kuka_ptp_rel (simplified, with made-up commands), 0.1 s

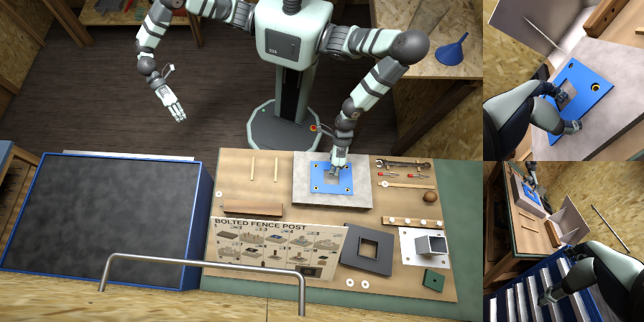R joints 141 24 -29 94 -65 -27 -57, 507 -284 214, 14 23 -96, 49 83 27, 81, tips 13 -10 103, 18 89 104, 3 90 105, -11 90 102. L joints 149 39 -3 131 25 27 -10, 429 348 90, -2 -1 -100, -93 -36 2, 47, tips 13 -10 104, 20 -69 105, 5 -69 105, -8 -34 55. Torso joints 709. Base. Camera 911 286 1136, -31 -24 -92, -43 90 -9

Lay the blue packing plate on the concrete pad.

R: PTP_REL {A1 0.07, A2 -0.03, A3 0.01, A4 -0.03, A5 0.01, A6 -0.05, A7 0.10}
L: PTP_REL {A1 2.61, A2 -0.08, A3 -0.23, A4 0.76, A5 0.94, A6 -1.27, A7 -0.02}
L: GRIP(51.7)
